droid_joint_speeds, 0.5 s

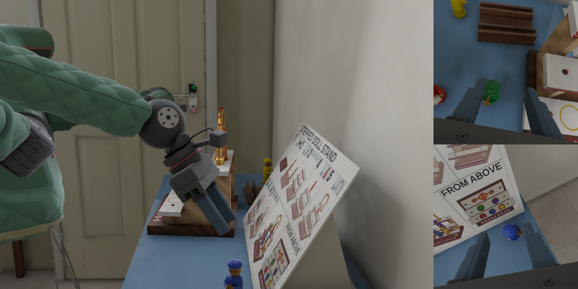R joints 41 136 -56 124 -90 41 47, 410 -800 166, 44 -34 -83, -61 -80 0, 44. L joints 93 15 -85 128 -128 87 82, 564 -207 132, 59 -37 -72, -52 -85 0, 51. Torso joints 451. Camera 119 -1446 468, 38 90 -22, 92 -39 -1

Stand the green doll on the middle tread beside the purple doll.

[0.00, 0.00, 0.00, 0.00, 0.00, 0.00, 0.00, 0.60, -0.02, 0.03, -0.01, 0.02, -0.03, 0.06, 0.08, 0.54, 0.000]
